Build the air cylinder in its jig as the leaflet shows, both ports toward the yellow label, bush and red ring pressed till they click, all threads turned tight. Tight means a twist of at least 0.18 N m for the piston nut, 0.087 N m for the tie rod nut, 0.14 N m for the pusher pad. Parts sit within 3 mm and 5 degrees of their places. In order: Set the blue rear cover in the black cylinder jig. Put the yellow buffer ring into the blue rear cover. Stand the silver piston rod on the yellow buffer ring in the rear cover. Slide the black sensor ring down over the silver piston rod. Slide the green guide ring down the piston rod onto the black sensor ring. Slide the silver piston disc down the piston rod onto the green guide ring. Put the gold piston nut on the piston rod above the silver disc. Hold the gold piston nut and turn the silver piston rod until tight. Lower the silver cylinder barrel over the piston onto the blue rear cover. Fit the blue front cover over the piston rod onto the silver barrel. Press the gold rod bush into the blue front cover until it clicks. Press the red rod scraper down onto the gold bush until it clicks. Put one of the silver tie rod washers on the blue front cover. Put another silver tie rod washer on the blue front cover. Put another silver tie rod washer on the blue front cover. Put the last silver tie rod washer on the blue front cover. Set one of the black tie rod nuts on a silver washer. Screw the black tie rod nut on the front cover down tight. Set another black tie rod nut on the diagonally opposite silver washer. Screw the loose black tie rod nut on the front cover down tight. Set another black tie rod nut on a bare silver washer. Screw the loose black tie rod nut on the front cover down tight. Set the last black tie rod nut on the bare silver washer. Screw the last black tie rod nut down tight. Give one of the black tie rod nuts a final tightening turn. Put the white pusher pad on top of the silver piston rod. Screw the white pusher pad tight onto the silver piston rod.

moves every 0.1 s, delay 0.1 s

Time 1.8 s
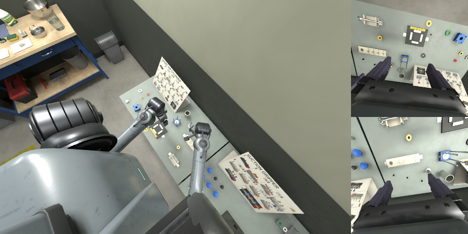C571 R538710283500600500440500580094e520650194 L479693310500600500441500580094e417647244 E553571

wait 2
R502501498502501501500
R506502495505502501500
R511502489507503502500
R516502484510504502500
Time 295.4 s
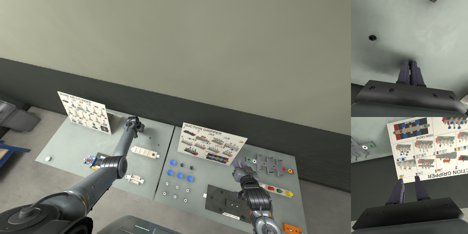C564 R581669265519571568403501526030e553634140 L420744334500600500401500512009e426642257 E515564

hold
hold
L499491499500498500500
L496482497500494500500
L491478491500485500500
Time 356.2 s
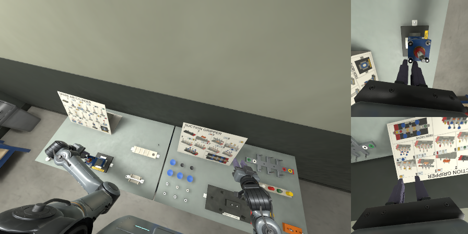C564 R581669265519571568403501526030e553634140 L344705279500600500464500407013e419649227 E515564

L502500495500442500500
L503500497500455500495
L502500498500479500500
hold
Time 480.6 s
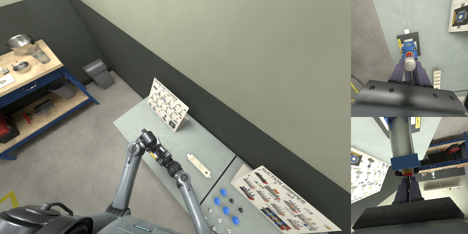C564 R462713294437543565428500430011e533650186 L464702292500600500594500533030e439651210 E515564

L500500500500544500500
L500499500500523500500
L500499500500506500500
hold
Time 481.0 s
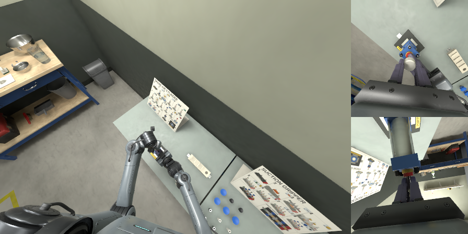C564 R462713294437542565428500430011e533650186 L464702292500600500599500483030e444650211 E515564

hold
L500500501500500500510
L500500501500500500509
hold
L500499500
hold
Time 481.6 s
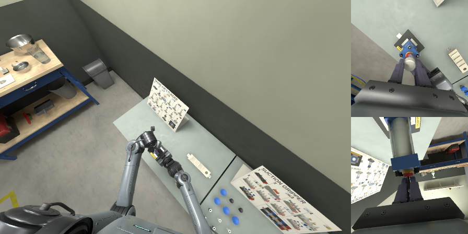C564 R462713294437543565428500430011e533650186 L464702292500600500598500483035e444650211 E515564

hold
L500500500500492500500
L500500500500471500500
L500500500500454500500
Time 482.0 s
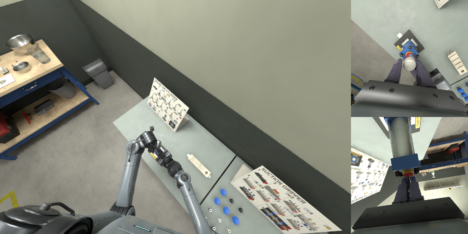C564 R462713294437542565428500430011e533650186 L464702292500600500600500494039e443650211 E515564

L500500500500449500500
L500500500500448500500
L500500501500447500500
L500500501500447500500
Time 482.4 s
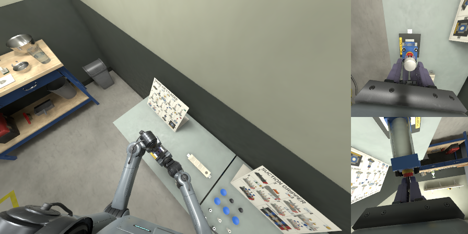C564 R462713294437542565428500430011e533650186 L464702292500600500575500566039e437651210 E515564

L500500500500448500500
L500500499500448500500
L500500500500448500500
L500500501500448500500
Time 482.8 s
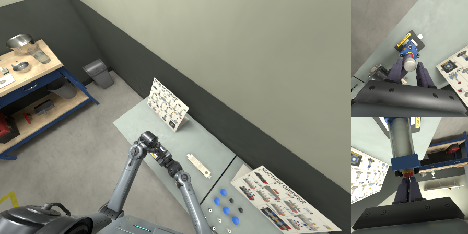C564 R462713294437542565428500430011e533650186 L464702292500600500504500600039e432651209 E515564

L500500501500448500500
L500500500500448500500
L501499500500448500500
L500499501500447500500
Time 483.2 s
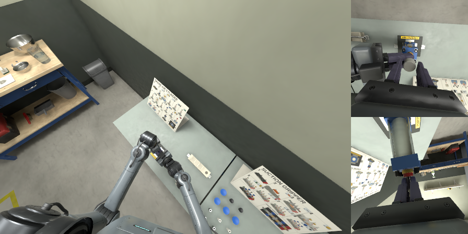C564 R462713294437542565428500430011e533650186 L463702292500600500431500573039e426651210 E515564

L500500501500447500500
L500500500500448500500
L500500500500448500500
L500500500500448500500
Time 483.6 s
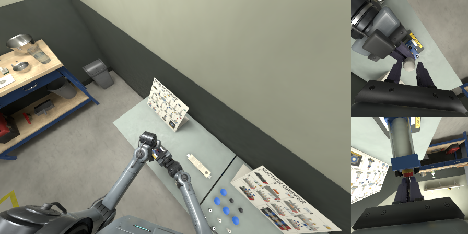C564 R462713294437542565428500430011e533650186 L463702293500600500400500500039e422651213 E515564

L500500500500448500500
L500500500500448500500
L500500500500448500500
L500500500500448500500
